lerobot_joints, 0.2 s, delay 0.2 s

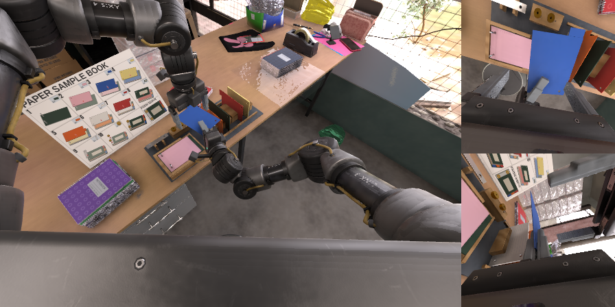R joints 54 1 -119 86 69 -44 -45, 559 120 909, 87 49 -3, 5 -3 100, 1. L joints 104 16 -113 90 -71 14 32, 560 145 957, 0 0 -100, 75 -66 0, 110. Torso joints 746. Base. Camera 119 2 1426, 52 1 -85, 2 -100 0
{"right_j1.pos": 54.3, "right_j2.pos": 1.1, "right_j3.pos": -119.0, "right_j4.pos": 85.8, "right_j5.pos": 69.2, "right_j6.pos": -44.3, "right_j7.pos": -45.1, "right_grip.pos": 1, "left_j1.pos": 103.9, "left_j2.pos": 15.7, "left_j3.pos": -113.2, "left_j4.pos": 89.7, "left_j5.pos": -70.9, "left_j6.pos": 13.5, "left_j7.pos": 32.4, "left_grip.pos": 100, "t1.pos": 745.6, "forward.pos": 0.0, "left.pos": 0.0, "turn_left.pos": 0.0}

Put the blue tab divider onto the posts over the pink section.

{"right_j1.pos": 49.7, "right_j2.pos": -1.2, "right_j3.pos": -115.4, "right_j4.pos": 83.7, "right_j5.pos": 69.7, "right_j6.pos": -40.5, "right_j7.pos": -53.1, "right_grip.pos": 0, "left_j1.pos": 102.0, "left_j2.pos": 14.7, "left_j3.pos": -112.8, "left_j4.pos": 88.1, "left_j5.pos": -70.8, "left_j6.pos": 12.4, "left_j7.pos": 37.7, "left_grip.pos": 100, "t1.pos": 746.2, "forward.pos": 0.0, "left.pos": 0.0, "turn_left.pos": 0.0}
